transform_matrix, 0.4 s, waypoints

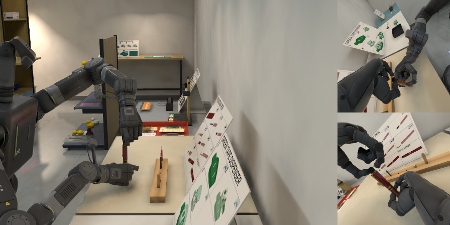R 471 27 50, 5 95 -29, 100 -6 -3, 2, tips 18 34 106, 19 58 107, 7 45 63, -10 43 56, -22 41 51. L 476 15 140, -3 0 -100, -27 96 1, 10, tips 18 -29 106, 17 -64 108, 6 -43 73, -10 -40 65, -21 -39 59. Base. Camera 673 -1421 582, -3 98 -22, 100 3 -1
right matrix: 0.048 0.997 0.053 0.471 0.292 -0.065 0.954 0.027 0.955 -0.030 -0.295 0.050; gripper: 0.002; thumb: 0.018 0.034 0.106; index: 0.019 0.058 0.107; middle: 0.007 0.045 0.063; ring: -0.010 0.043 0.056; little: -0.022 0.041 0.051
left matrix: -0.962 -0.270 -0.028 0.476 -0.270 0.963 0.000 0.015 0.027 0.008 -1.000 0.140; gripper: 0.010; thumb: 0.018 -0.029 0.106; index: 0.017 -0.064 0.108; middle: 0.006 -0.043 0.073; ring: -0.010 -0.040 0.065; little: -0.021 -0.039 0.059
base: 0.000 0.000 0.000

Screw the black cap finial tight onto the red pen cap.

right matrix: 0.050 0.997 0.055 0.471 0.294 -0.067 0.953 0.027 0.955 -0.032 -0.296 0.047; gripper: 0.000; thumb: 0.020 0.054 0.095; index: 0.023 0.039 0.094; ring: -0.010 0.042 0.057; little: -0.021 0.040 0.052
left matrix: -0.559 -0.829 -0.023 0.476 -0.829 0.559 -0.009 0.016 0.020 0.014 -1.000 0.141; thumb: 0.018 -0.029 0.107; index: 0.018 -0.064 0.108; middle: 0.006 -0.044 0.074
